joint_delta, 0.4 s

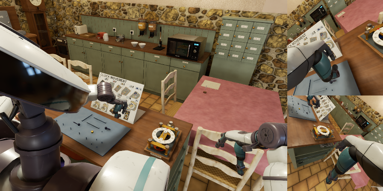R joints 10 55 26 124 75 -89 -10, 495 -456 251, 0 0 -100, 87 50 0, 119, tips 21 -14 152, 30 130 154, 6 130 155. L joints 84 49 -80 109 46 -68 58, 719 148 156, -1 0 -100, -99 13 0, 9, tips 24 -37 133, 26 -79 135, 8 -54 92. Torso joints 542. Base. Camera -108 -245 837, 83 25 -50, 30 -95 3

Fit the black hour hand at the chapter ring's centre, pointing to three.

R501501500501500500501500t500500500i500500500 L463537495494436473609501t500501500i500499500m500500500 B500500500
